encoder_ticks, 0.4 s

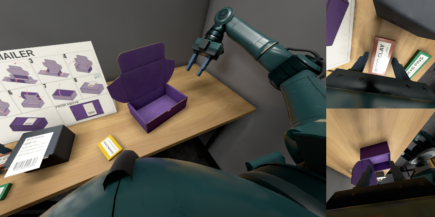R joints 86 49 -68 65 121 -109 -86, 498 -279 157, -26 58 -77, -92 -39 2, 50. L joints 104 89 -109 107 -91 86 -60, 366 462 16, 0 0 -100, -98 -19 0, 66. Torso joints 322. Base. Head -16 48. Camera 105 -22 398, 65 -19 -74, -28 -96 0
3024,2606,1277,2790,3422,810,1072,50,3234,3057,812,3270,1012,3026,1364,66,322,0,0,2048,1862,2589

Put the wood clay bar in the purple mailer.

3024,2606,1277,2790,3422,810,1072,50,3233,3056,812,3269,1012,3024,1365,47,322,0,0,2048,1862,2589
